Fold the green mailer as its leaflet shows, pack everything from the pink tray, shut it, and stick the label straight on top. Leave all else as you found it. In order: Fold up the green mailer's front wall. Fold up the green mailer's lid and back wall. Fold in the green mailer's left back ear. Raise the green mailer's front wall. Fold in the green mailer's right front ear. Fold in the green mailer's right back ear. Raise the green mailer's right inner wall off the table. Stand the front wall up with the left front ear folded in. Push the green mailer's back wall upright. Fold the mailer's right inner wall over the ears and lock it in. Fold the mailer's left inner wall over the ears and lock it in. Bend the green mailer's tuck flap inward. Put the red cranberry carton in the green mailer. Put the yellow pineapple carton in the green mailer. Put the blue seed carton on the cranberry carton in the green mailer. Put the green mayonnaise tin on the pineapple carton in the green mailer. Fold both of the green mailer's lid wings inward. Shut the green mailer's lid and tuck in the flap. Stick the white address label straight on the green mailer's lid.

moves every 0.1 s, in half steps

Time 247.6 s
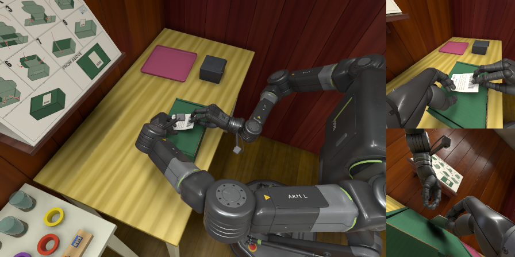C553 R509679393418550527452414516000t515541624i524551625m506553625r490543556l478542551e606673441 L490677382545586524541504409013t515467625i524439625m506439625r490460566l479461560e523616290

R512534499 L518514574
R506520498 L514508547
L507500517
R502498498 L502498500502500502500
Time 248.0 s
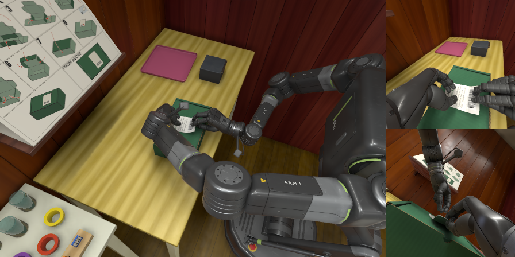C553 R510684393418550527452414516000t515541624i524551625m506553625r490543556l478542551e608675440 L493679393545587522540503409013t515467625i524439625m506439625r490460566l479461560e523618299

hold
hold
R500498496500506500500m500494497
R500498494500510500500e483504481
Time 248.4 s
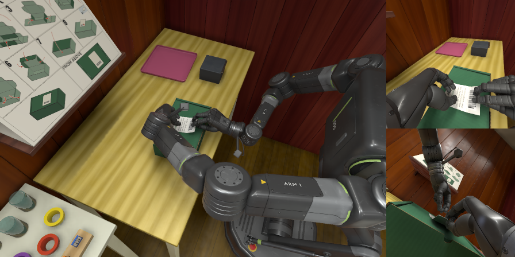C553 R510684392418550528452414517000t515541624i524551625m506553625r490543556l478542551e608676439 L493679393544587523540504408013t515467625i524439625m506439625r490460566l479461560e523618298

R499496490500512500500
R499496490502512500500
hold
hold
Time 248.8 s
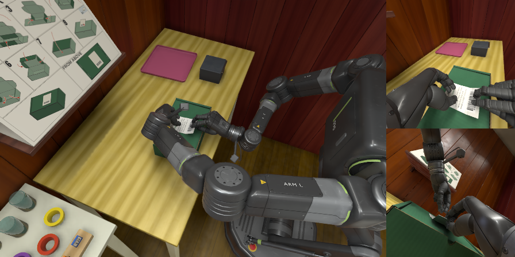C553 R510684391421550535454414519000t515541624i524551625m506553625r490543556l478542551e605677435 L492679393544587523540504408013t515467625i524439625m506439625r490460566l479461560e523618298

hold
R502496500t502507498i498494498m500495498 L505516512
R500494500t501502499i499498499m500498499 L508534525
R500492500t500499500i500501500m500501500 L508540521
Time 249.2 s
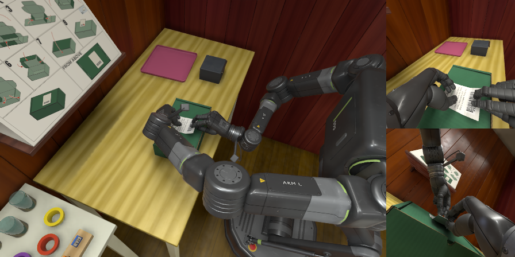C553 R510684391421550535454414519000t515540624i524551625m507553625r490543556l478542551e605677435 L493683395544587523540504408013t515467625i524439625m506439625r490460566l479461560e523621301

R502490500t500499500i500501500m500502500 L505530508
R504490500t500498500i500502500m500502500 L502518498
R502492500t500497500i500502500m500503500
Rt500495500i500507500m500506500r500499501l500499501 Lt500501500
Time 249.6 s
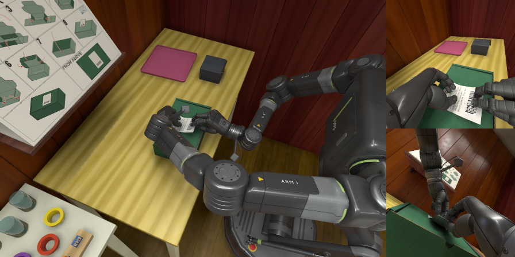C553 R510683391421550535454414519001t515537624i524553625m506555625r490543556l478542551e604676435 L493686396544586524540504409012t515466624i524439625m507440624r490460566l479461560e523623303

Rt500492500i500509500m500507500r500499502l501497503 Lm499498502
Rt500492500r500498506l501497504
R504498498t500493499i500504500r500499504l501499505
R510498495t499496499i500502500r500499506 Lt500501500
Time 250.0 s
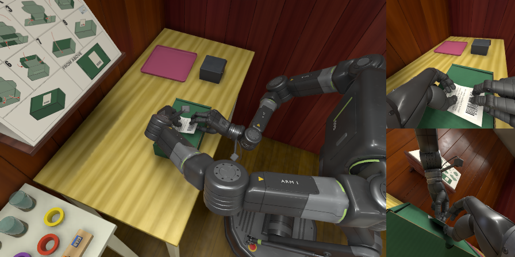C553 R510682391421550535454413519019t515528624i524562625m506562625r490541561l478539555e604676435 L493686396544586524540505408013t515467624i524439625m506441624r490460566l479461560e523623303

R521498492t499498500r500499505l500500502 Lm500497503
R527496490t499500500r500499503l500500502 Lm500495503
R527496490t499501500r500500502 L500510496m500492504
R525496490t499502500l501500502 Lm500490505
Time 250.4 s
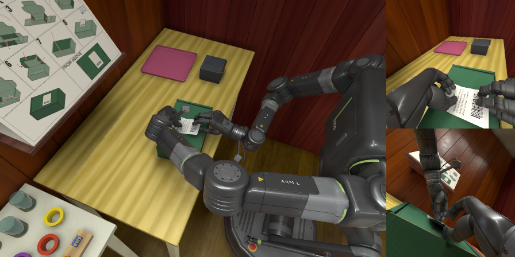C553 R513682390421550535454413519021t515526624i524563625m506562625r490540565l478539558e606678435 L494686396544586524540504408011t515468624i524439625m506445623r490460566l479461560e523623303

R525498490t499502500 Lm500489505
R521498492t499503500 Lm500488506
Lm500487506
Lm500486506
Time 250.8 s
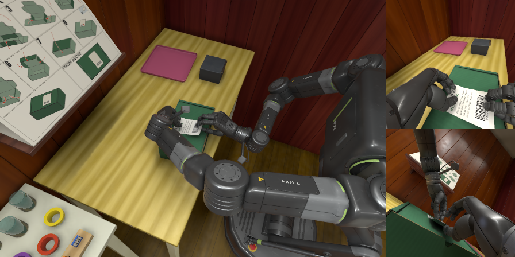C553 R517682388421550535454413519018t514529624i524563625m506562625r490540566l479539559e607679435 L494686396544587524540504409012t515468624i524439625m506444623r490460566l479461560e523623303

Rt501502500 Lm500485506
Lm500485506
Lm500485506
R498498504 Lm500484506
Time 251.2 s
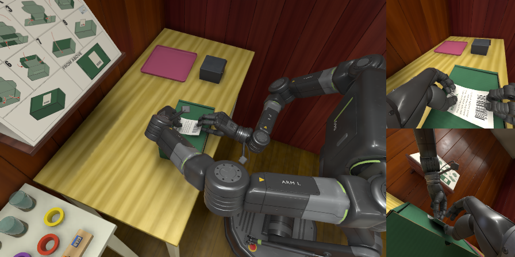C553 R517682388421550535454413519017t515531624i524563625m506562625r490540566l479539559e607679435 L494686396544587524540504409012t515468624i524439625m506442624r490460566l479461560e523623303

R498500504 Lm500483507
R498500504 Lm500483507
Lm500482507
Lm500482506
Lm500481506
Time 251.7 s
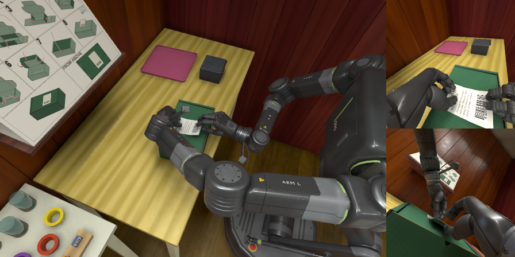C553 R517682388421550535454413519016t515531624i524563625m506562625r490540566l479539559e607679435 L493686396544587524540505409013t515468624i524439625m506441625r490460566l479461560e523623302

R504498500
R510498499e500498502 Lm500481506
R518498495e504500502
R527496494e508504503
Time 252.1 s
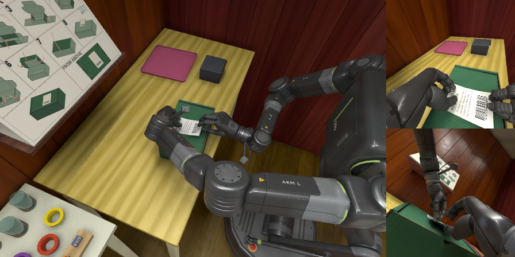C553 R519682388421550535454413519016t515531624i524563625m506562625r490540566l479539559e608678436 L493686396544587524540505409014t515468624i524439625m506439625r490460566l479461560e523623302

R525498494e508506501 Lm500482506
hold
hold
R500500502 Lm500488504
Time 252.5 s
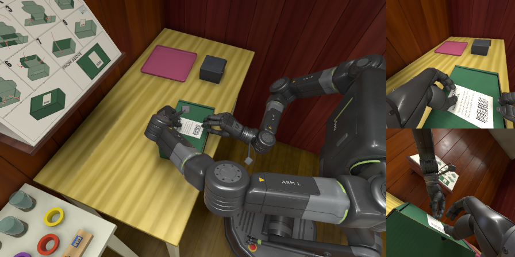C553 R522682387421550535454413519016t515531624i524563625m506562625r490540566l479539559e609679436 L493685396544587524540505409016t515468624i524439625m507435627r490460566l479461560e523623302

Lm500489504
R512498499t500494500i500506500m500506500 L504506500
R531496494t500488500i500511500m500512500 L504490500m500490504
R547492514498494494500t500484500i500516500m500516500 L516482497m500491503
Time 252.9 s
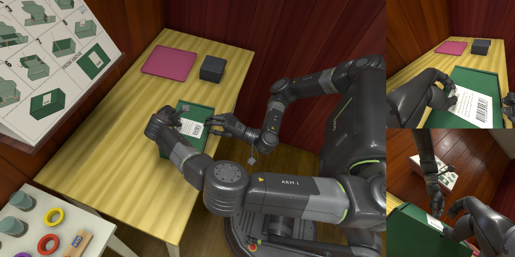C553 R525682386421551534453414519033t515523624i524571625m507571625r490540566l479539559e610680436 L493684396544587523540504408020t515468624i524439625m507427630r490460566l479461560e523622302

R552484552495484486500t500486500i500513500m500514500e552466582 L539486493498498500500m500496501
R552478584494476479500e571432620 L555490488498494500500m500510496
R551476594494472477500e586410625 L563494487500494500500m500512496
R549476596494472477500t500499500e601394616 L549504488500496500500t500499500m500510496
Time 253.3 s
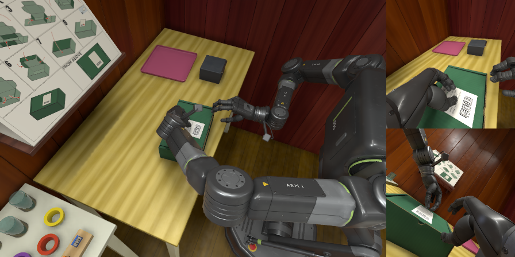C553 R536678403425563519438422513055t515512624i524581625m507582625r490540566l479539559e624669457 L504683394543587524543504410016t515468624i524439625m507436626r490460566l479461560e523615295

R549476596494472477500e612378603 L527520492
R536482575493478481500 L506524496
R519490540 L500516498
L500498496
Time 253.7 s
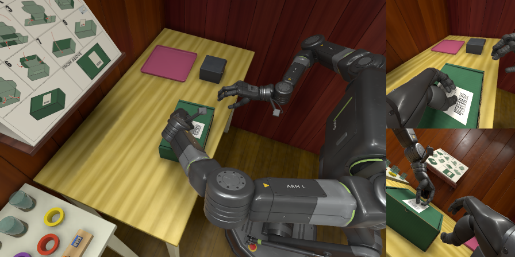C553 R542676415430571507430429508055t515512624i524581625m507582625r490540566l479539559e641650472 L506686394543587524544504410013t515467624i524439625m507440624r490460566l479461560e523616294

L500484494m499499501
L515478491m499499501
L543480487
L551498484e503466484
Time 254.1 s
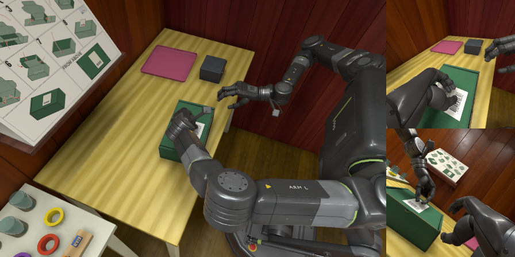C553 R542676415430571508430429508055t515512624i524581625m507582625r490540566l479539559e641650471 L511683392543587524543503410014t515467624i524439625m506438625r490460566l479461560e523612292

R504498498 L531516490e500492500
L506524496e500508506
L500518500
L500498498
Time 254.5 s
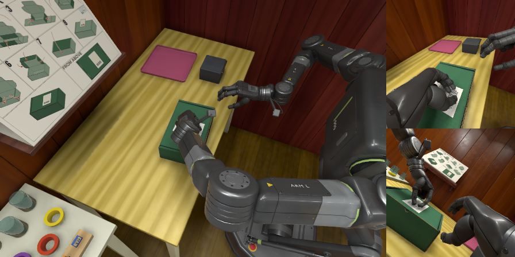C553 R542676415430571508430429508055t515512624i524581625m507582625r490540566l479539559e641650471 L513686392543587524544504410013t515467624i524439625m506440624r490460566l479461560e523611292

L500484496m500499501
L495466482
L486454455
L484460449
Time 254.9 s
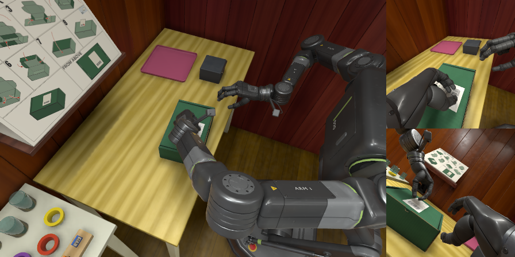C553 R542676415430571508430429508055t515512624i524581625m507582625r490540566l479539559e641650471 L511680386543587524544503410013t515467624i524439625m506439626r490460566l479461560e524607288

L493478467
hold
L502498500
hold
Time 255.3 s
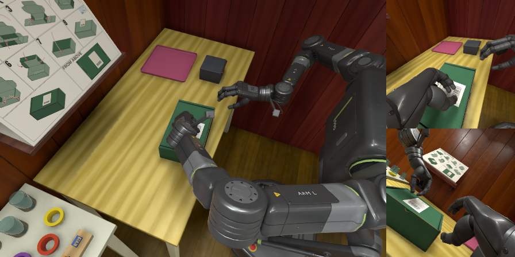C553 R542676415430571508430429508055t515512624i524581625m507582625r490540566l479539559e641650471 L511678384543587524543503410013t515467624i524439625m506439626r490460566l479461560e524605284

hold
hold
R502496494
R504496494
hold
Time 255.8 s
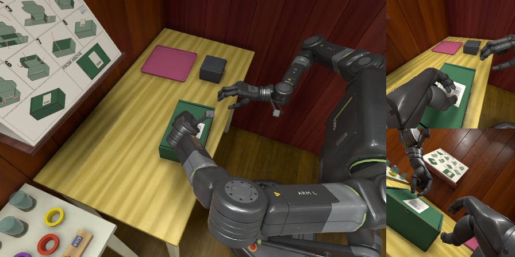C553 R542676414430571508430429508055t515512624i524581625m507582625r490540566l479539559e641650471 L511678384543587524543503410013t515467624i524439625m506439626r490460566l479461560e524605284

R502498498
hold
Lt500501500m500499500
L496486480t500507500i500494500m500494500
L488468451t500512500i500488500m500488500
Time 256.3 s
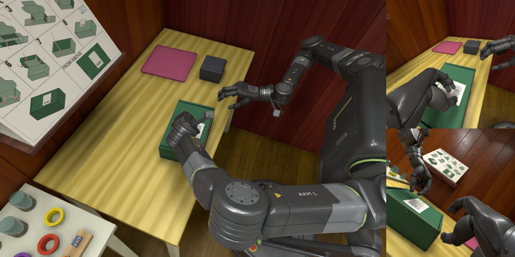C553 R542676414430571508430429508055t515512624i524581625m507582625r490540566l479539559e641650471 L510677382543587524543503410021t515471624i524435625m506435625r490460566l479461560e524605283

L479452430t500514500i500486500m500486500
L478448424
L478448424
L478450426t500502500
